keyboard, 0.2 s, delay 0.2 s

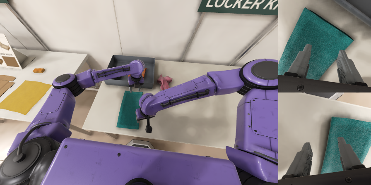R 22 565 173, -12 99 0, -96 -11 -25, 51. L -31 566 389, -9 100 -2, 96 10 24, 51. Base. Head 7 57. Camera 1485, 0 84 54, 100 0 0

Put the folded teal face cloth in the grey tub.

R> d1 r2 w8 i1 q5 l1 z6 L> a19 r2 s5 q5 l1 z6
